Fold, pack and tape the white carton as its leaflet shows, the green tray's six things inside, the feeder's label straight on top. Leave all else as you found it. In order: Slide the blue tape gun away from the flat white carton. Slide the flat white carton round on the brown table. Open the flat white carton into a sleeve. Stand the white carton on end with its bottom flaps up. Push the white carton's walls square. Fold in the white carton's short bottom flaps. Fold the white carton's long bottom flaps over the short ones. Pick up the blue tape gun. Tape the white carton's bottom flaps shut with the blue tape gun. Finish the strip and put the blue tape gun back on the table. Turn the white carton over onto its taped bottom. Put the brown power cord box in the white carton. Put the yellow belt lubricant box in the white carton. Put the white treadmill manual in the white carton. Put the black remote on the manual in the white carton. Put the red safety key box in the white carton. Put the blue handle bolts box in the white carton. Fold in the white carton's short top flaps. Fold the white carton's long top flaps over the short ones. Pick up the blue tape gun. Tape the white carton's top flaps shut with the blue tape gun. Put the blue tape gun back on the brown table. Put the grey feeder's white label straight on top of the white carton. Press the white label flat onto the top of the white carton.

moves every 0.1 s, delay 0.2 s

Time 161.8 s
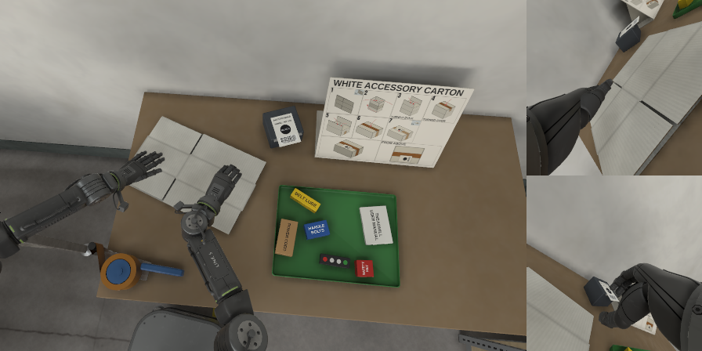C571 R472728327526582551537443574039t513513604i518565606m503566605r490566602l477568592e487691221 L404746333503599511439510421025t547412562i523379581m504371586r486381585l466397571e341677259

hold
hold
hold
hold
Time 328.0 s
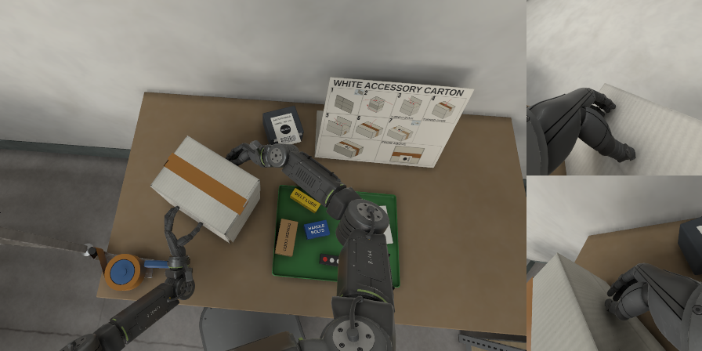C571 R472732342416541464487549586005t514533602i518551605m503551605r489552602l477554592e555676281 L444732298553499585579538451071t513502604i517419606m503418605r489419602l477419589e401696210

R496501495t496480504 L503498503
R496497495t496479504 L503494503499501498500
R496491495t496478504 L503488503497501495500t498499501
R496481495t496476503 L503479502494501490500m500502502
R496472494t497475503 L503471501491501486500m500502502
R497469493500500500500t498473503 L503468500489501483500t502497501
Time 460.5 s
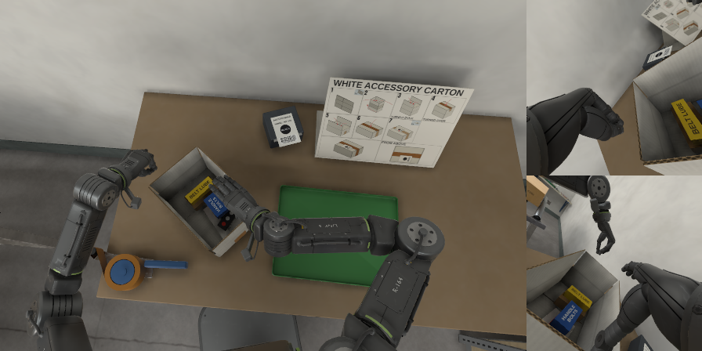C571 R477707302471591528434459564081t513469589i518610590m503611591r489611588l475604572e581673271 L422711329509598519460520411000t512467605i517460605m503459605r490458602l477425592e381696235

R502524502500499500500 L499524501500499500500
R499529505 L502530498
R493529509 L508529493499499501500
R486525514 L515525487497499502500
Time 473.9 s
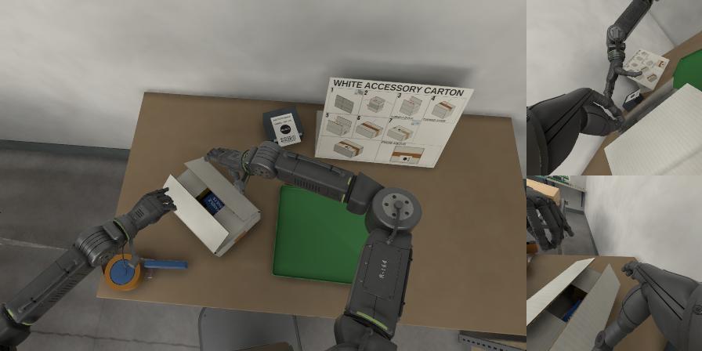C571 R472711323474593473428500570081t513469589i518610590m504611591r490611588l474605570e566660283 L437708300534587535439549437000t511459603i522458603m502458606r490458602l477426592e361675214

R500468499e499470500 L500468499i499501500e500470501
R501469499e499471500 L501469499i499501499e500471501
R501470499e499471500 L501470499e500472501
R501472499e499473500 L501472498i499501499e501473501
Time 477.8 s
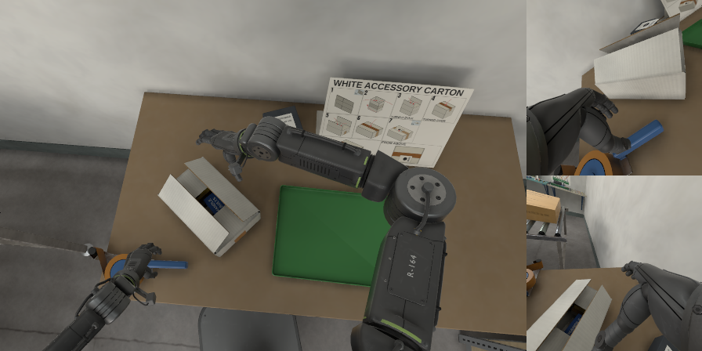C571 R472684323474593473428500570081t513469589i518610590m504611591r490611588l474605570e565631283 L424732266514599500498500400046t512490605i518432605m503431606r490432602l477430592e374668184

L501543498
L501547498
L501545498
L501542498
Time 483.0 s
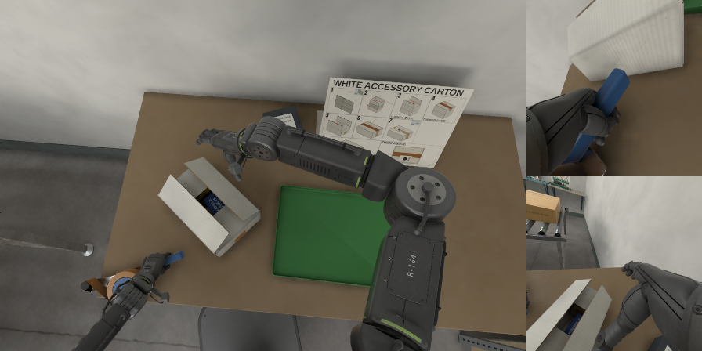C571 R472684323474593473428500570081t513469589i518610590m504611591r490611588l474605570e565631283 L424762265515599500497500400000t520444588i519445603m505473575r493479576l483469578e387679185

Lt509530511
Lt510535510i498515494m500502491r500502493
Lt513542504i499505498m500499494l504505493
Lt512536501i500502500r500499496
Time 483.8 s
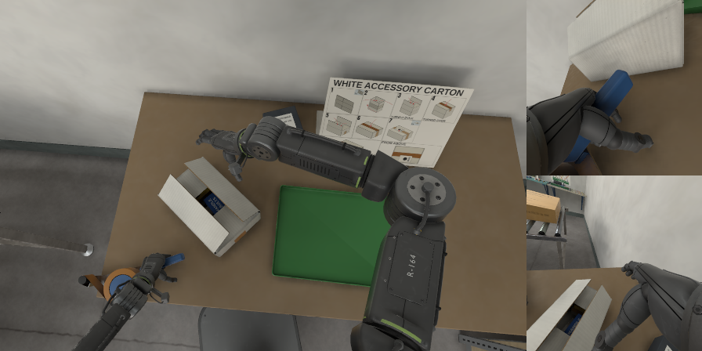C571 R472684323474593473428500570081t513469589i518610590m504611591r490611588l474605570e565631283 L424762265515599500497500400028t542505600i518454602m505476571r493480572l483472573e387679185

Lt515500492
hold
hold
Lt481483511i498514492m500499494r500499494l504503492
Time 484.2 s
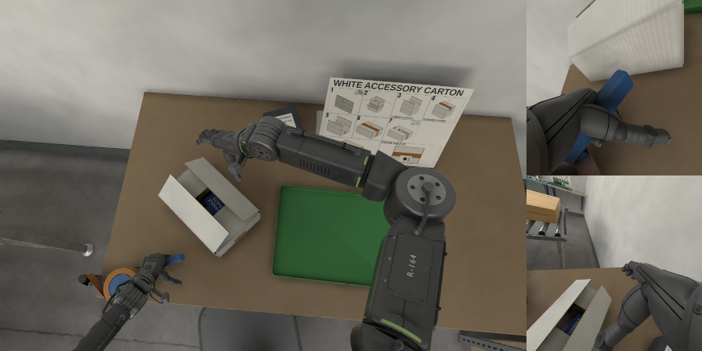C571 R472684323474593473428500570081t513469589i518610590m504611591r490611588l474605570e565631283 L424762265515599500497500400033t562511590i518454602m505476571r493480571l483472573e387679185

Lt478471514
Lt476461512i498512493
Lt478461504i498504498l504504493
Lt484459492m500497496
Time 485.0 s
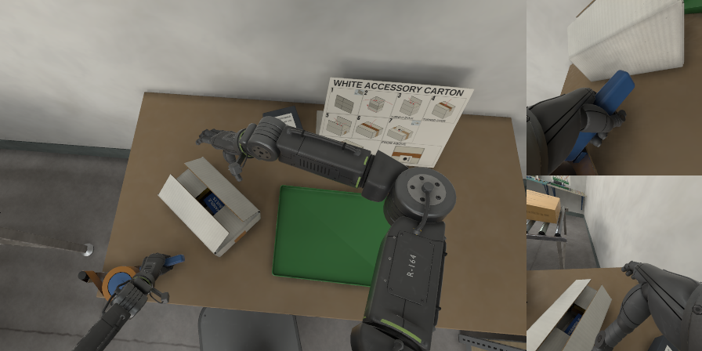C571 R472684323474593473428500570081t513469589i518610590m504611591r490611588l474605570e565631283 L424762265515599500497500400000t529449596i517460599m504477570r493480570l483472572e387679185

Lt494475465
Lt496477465l504504493
hold
hold
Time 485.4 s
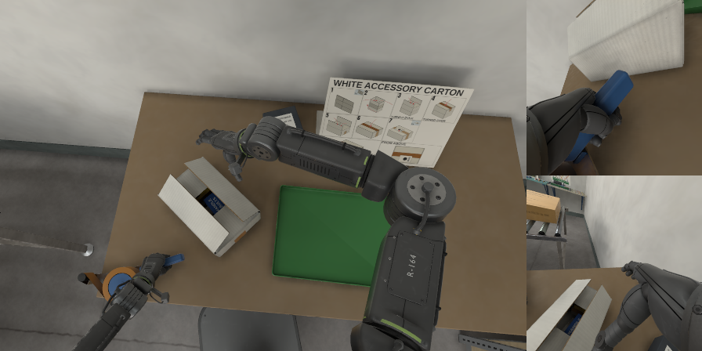C571 R472684323474593473428500570081t513469589i518610590m504611591r490611588l474605570e565631283 L424762265515599500497500400000t526444589i517459599m504476570r493480570l482472572e387679185

Rt504503502i500501500
Rt528521509i501504498m500503500r499501499
Rt551549505i503507495m500508500r498503499l498500500
Rt553577489i504506495m500515496r497505498l496500500
Rt525590471i503506494m500514495r497508495l493500499
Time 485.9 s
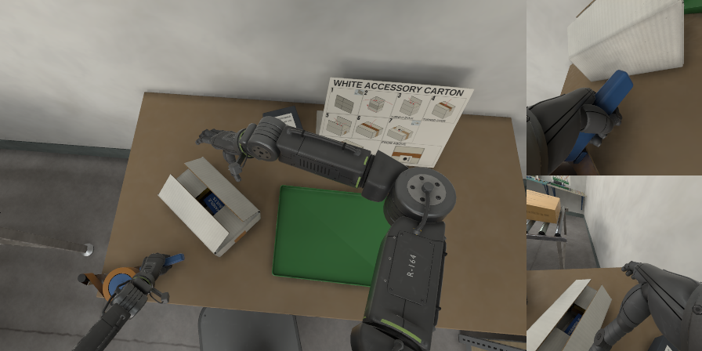C571 R472684323474593473428500570081t519472591i518611589m504611591r490611588l474605570e565631283 L424762265515599500497500400000t526444586i517459599m504476570r493480570l482472572e387679185

Rt488578467i502504496m500507497r497505497l494499501
Rt476548477i501503497
Rt478521492m500501499l498499500
Rt490506499r500501500
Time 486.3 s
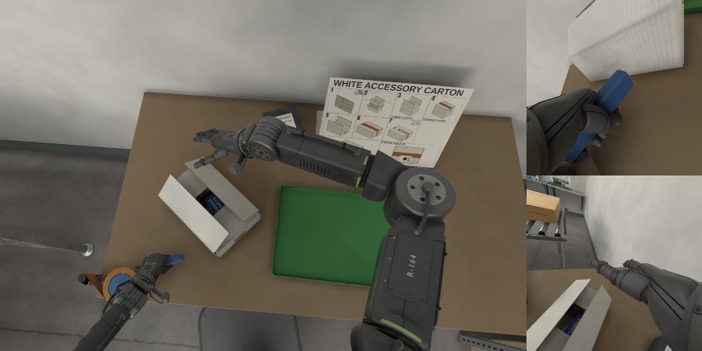C571 R472684323474593473428500570044t570566570i522619583m503627587r486619584l469604572e565631283 L424762265515599500497500400000t526443586i517459599m504476570r493480570l482472572e387679185

R500499499501499501500t495502501r500501499l499500499 L502495500500500500500
R499498498502497501500r500502499 L506488501500499498500
R497498498503495502500r500501499 L513476504500499494500
R497497498504494502500r500501499 L520462507500498489500
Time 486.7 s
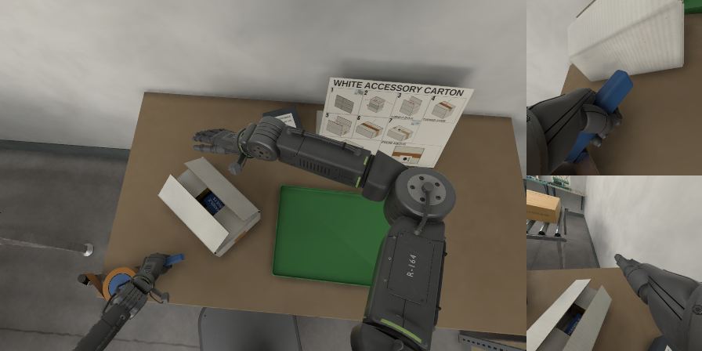C571 R472684323474593473428500570025t548587562i522620582m503628586r485620583l467602572e565631283 L424761265516599500497500400000t526443586i517459599m504476570r493480570l482472572e387679185

R495497498505493503500 L528446511500497483500
R493496497506490504500 L535434513500496478500e481487508
R492495496507487506500 L540425515501496474500e483488510
R491495496508486506500 L543421516501496473500e487491511
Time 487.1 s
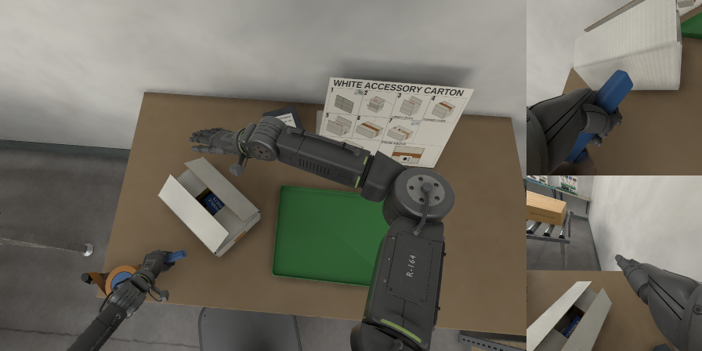C571 R471683323474593475424496565024t547587563i523620582m503628586r485622582l466603571e565631283 L430752268527596501500501400000t526443586i517459599m504476570r493480570l482472572e384677185

R490494496510484507500 L544419516501496472500e493495511
R489493496511482508500 L545419516501496472500e499500512
R487493495512481508500 L545420516501496471500e504505513
R486493495512480509500 L545420516501496471500e511510514
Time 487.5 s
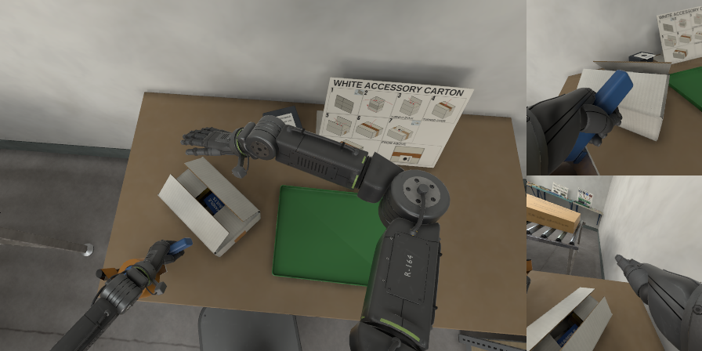C571 R467682322471593479416486553024t547587563i523620582m503628586r485622582l466603571e564634283 L443728273553585505505502400000t526443586i517459599m504476570r493480570l482472572e379674188

R486493495513479509500 L545421516502496471500e518516515
R486493495513479509500 L545421516502496472500e525520517
R486492495513479509500 L546421516502496472500
R486493495513479509500 L546421516501496472500
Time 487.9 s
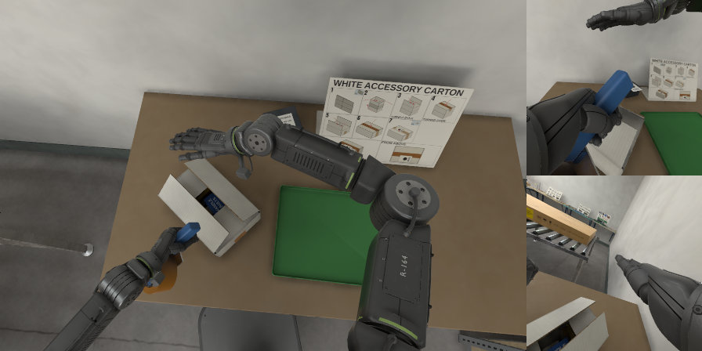C571 R463680321467593484409473531024t547587563i523620582m503628586r485622582l466603571e562638283 L458702279577563509510502401000t526443586i517459599m504476570r493480570l482472572e382676191

R487493495512480509500 L546421516501496472500
R488494496511481508500 L546422516501496472500
R489494496510483507500 L546421516502495471500
R490494496509484507500 L547422516501495471500e571519532
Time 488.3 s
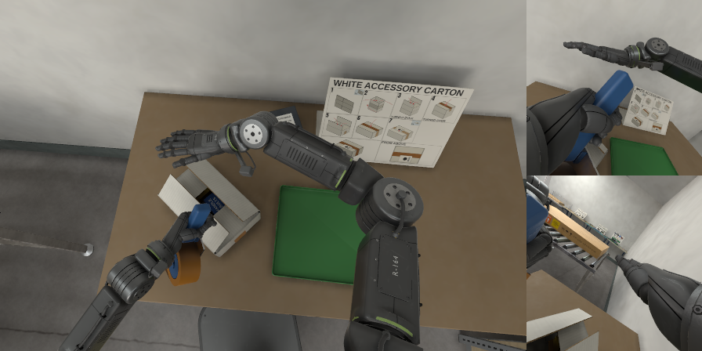C571 R458678320461592489408462505024t547587563i523620582m503628586r485622582l466603571e557644283 L473677284592536514515499401000t526443586i517459599m504476570r493480570l482472572e394684197

R491495496508486506500 L545425515501495473500e561510537
R493496496507489505500 L541431513501496475500e548502541
R494497498505492503500 L534443510501497480500e535498538
R494497497504493503500 L525457507501498484500e524496531
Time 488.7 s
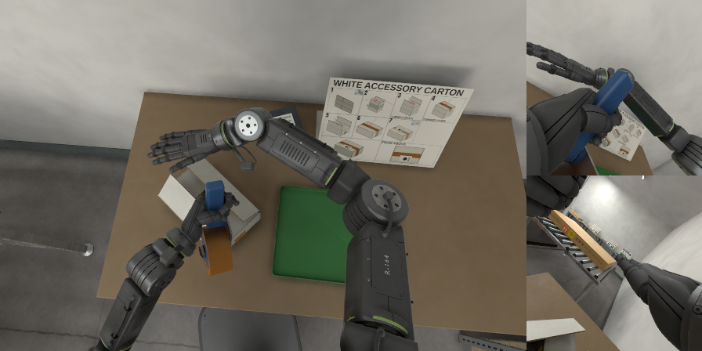C571 R455676319456589490412455484024t547587563i523620581m503628586r485622582l466603571e551646283 L488652290598506519519496402000t526443586i517459599m504476570r493480570l482472572e415691206

R496497498503495502500 L516471504500498490500e515496522
L509484501e507497514
L504492499e503498508
R499499498 Le501499504
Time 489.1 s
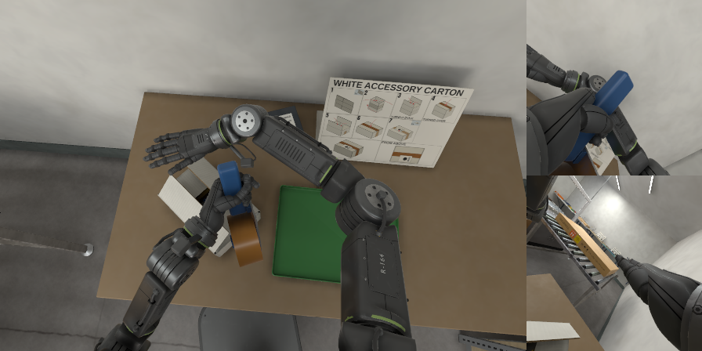C571 R453675319454588491415453475024t547587563i523620582m503628586r485622582l466603571e549647284 L498636294597486522521493402000t526443586i517459599m504476570r493480570l482472572e424690216

hold
hold
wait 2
R499499498
L499500498
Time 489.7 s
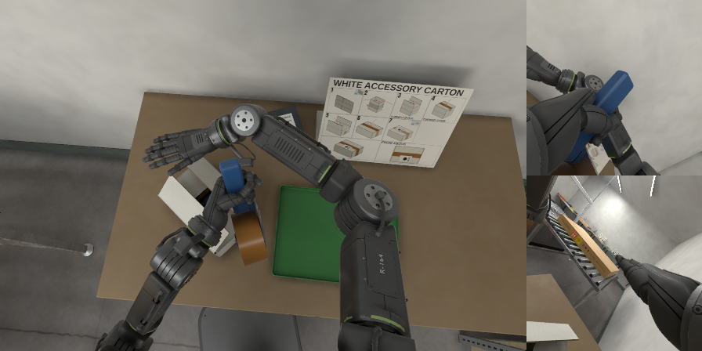C571 R453675319454588491416453473024t547587563i523620581m503628586r485622582l466603571e548647284 L499635294596484522522493403000t526443586i517459599m504476570r493480570l482472572e425690217

hold
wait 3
R499502498e499502501 L500503498e500503502
R499508498e499508501 L500508498e500509502
R500516499e499516501 L500516498498500500500e500517502
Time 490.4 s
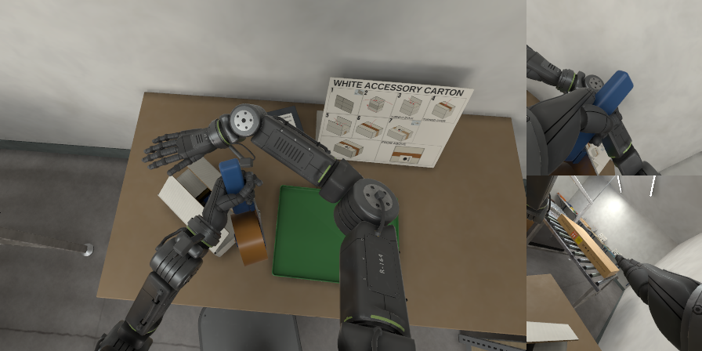C571 R453675319454588491416453473024t547587563i523620582m503628586r485622582l466603571e548647284 L499635294596484522522493403000t526443586i517459599m504476570r493480570l482472572e425690217

R500523499e498523500 L500523499e500523501
R500531499e498529499 L500530499e498526499
R499531499e498529499 L500531499e498527499
R499529498e498529500 L499529499e499527500
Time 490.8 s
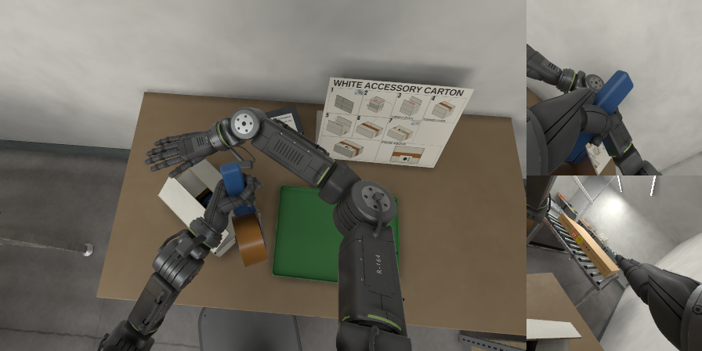C571 R453679319454588491416453473024t547587563i523620581m503628586r485622582l466603571e548651284 L499639293596484523522492403000t526443586i517459599m504476570r493480570l482472572e425694217

R500527498e498528500 L499527498e500527501
R500527498e499528500 L499527498e500527501
R500527498e499527500 L500526498e500527502
R500527499e498527500 L500526499e500527502
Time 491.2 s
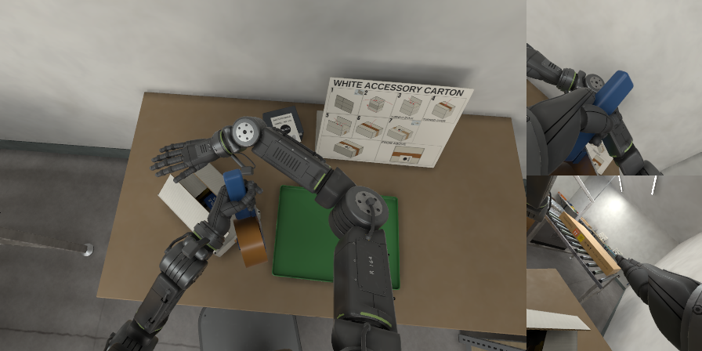C571 R452689319454588491416453473024t547587563i523620581m503628586r485622582l466603571e548660283 L499649294596484523522492403000t526443586i517459599m504476570r493480570l482472572e425703216

R500525499e499527501 L500524499e500527503
R500525499e499527501 L500525499e500527503
R500527498e499528500 L500526498e500528502
R499527498e499528500 L500526498e500528502
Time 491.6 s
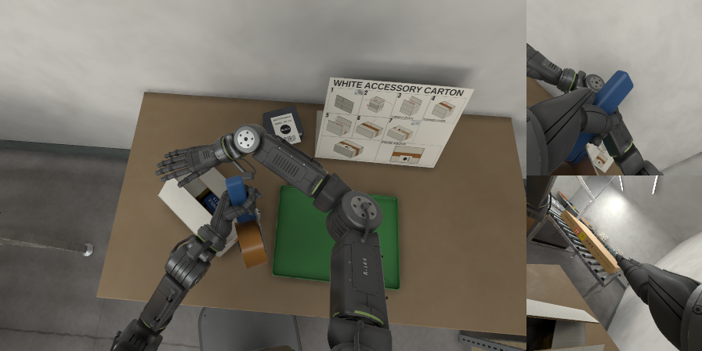C571 R453698319454588491416453473024t547587563i523620581m503628586r485622582l466603571e548669283 L499658294596484523522492403000t526443586i517459599m504476570r493480570l482472572e425711216

R499527498e498528500 L500527498e500528502
R499527499e498528500 L500527499e500528502
R500526499e499528501 L500526499e500528502
R500522499e500526501 L499522499e501527505
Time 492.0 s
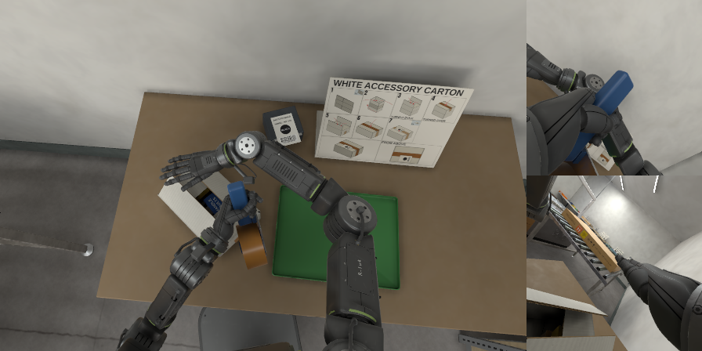C571 R453706319454588491416453473024t547587563i523620581m503628586r485622582l466603571e548677283 L499666293596484523522492403000t526443586i517459599m504476570r493480570l482472572e425720216

R500516499e500520502 L499515499e502522506
Le501513505
hold
R500500498 L500500498
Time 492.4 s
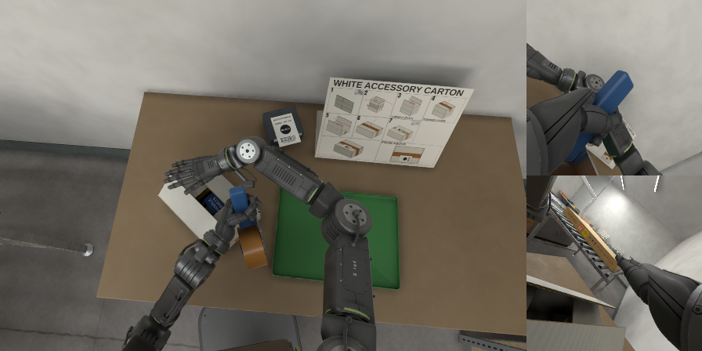C571 R453714319454588491416453473024t547587563i523620582m503628586r485622582l466603571e548685284 L499674294596484523522492403000t526443586i517459599m504476570r493480570l482472572e425729217

hold
hold
hold
R500505499
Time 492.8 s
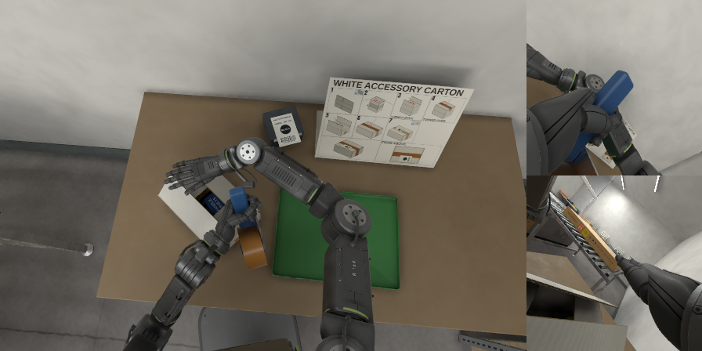C571 R453715319454588491416453473024t547587563i523620581m503628586r485622582l466603571e548686284 L499675293596484523522492403000t526443586i517459599m504476570r493480570l482472572e425730217

R500511498
R500518498
R501522497
R501522497
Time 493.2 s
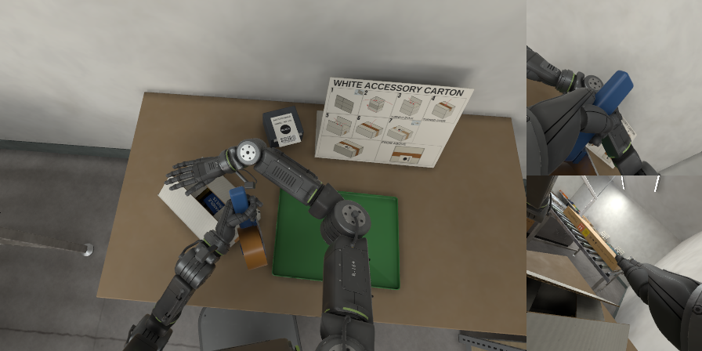C571 R453717319454588491416453473024t547587563i523620581m503628586r485622582l466603571e548687284 L499675294596484523522492403000t526443586i517459599m504476570r493480570l482472572e425730217

R501520498
R501513498
hold
hold
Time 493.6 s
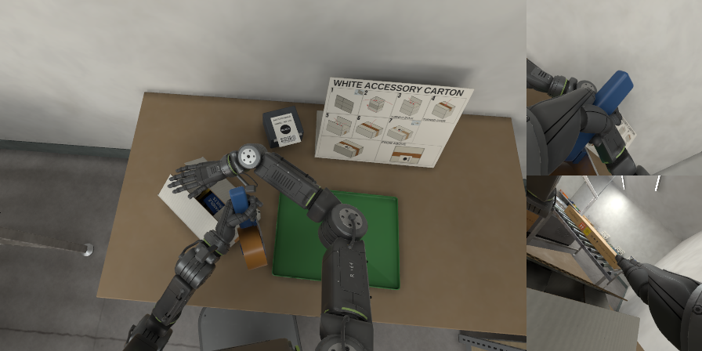C571 R453723318453588491416453473024t547587563i523620582m503628586r485622582l466603571e547691282 L499675294596484523522492403000t526443586i517459599m504476570r493480570l482472572e425730217

hold
R500500499
hold
R499501499
R500505499501500500500 L499500499500499501500
R500513499501500499500 L497502499500497501500
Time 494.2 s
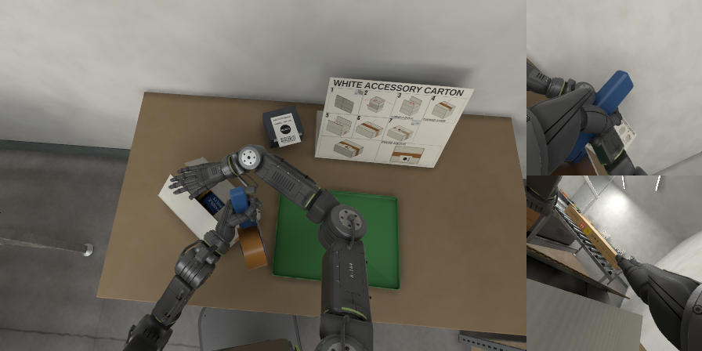C571 R453725318454588491416453473024t547587563i523620581m503628586r485622582l466603571e547692282 L499675294596484523522492403000t526443586i517459599m504476570r493480570l482472572e425730217

R501524499501500498500 L495506499501493501500
R502534500501500496500 L493509499502489501500
R505539503502500493500 L490514499503485502500
R508540506503500490500e488503500 L488518499504482502500
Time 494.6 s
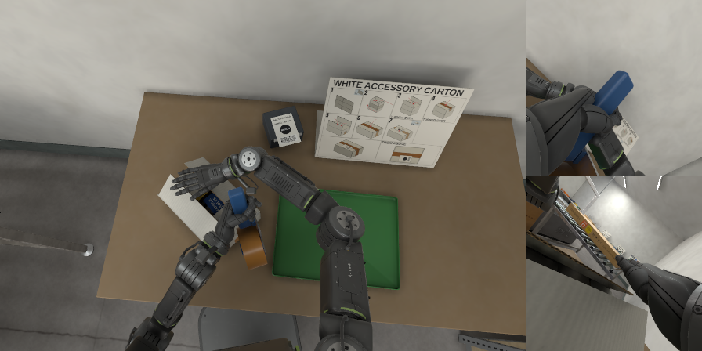C571 R453730319454589492415454473024t547587563i523620581m503628586r485622582l466603571e546693281 L498676294595485526526493404000t526443586i517459599m504476570r493480570l482472572e426730215

R510536507504500488500e489499503 L487524500504482503500
R511532507504500488500e491497503 L488528500504483503500e523502457
R509527506504500489500 L490530500503486503500e515500465
R507523505504500490500l500499501 L493528500503490502500e510499472
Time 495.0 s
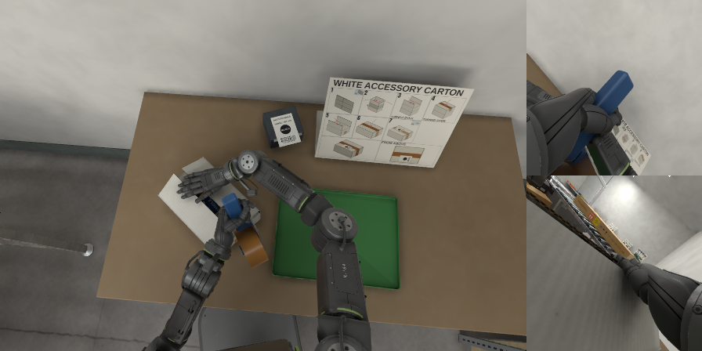C571 R456741320464593494411463472024t547588562i523620581m503628586r485622582l466603571e543695281 L494682294589485542543499410000t526443586i517459599m504476570r493480570l482472572e433733203

R505519503503500492500l500499501 L495524500e506499480
R503514501502500494500r500498502l500499501 L497517500501496501500e503499488
Rm500499502l500499502 L498510500e501500494
R501506500t500499501l500499502 Le500500498
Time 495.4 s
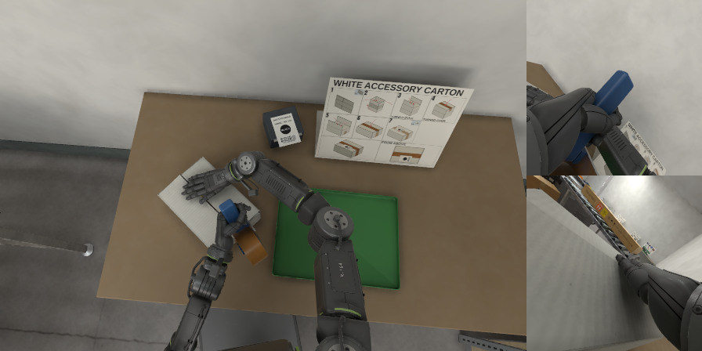C571 R458748322472596497409472470026t547588562i523622580m503630583r485623581l467604570e540694281 L491691295585485551552503415000t526443586i517459599m504476570r493480570l482472572e437733193

Rr500498502
Rm500496505l500498503
Ri500497504m500495506
Rt501499501l499497503
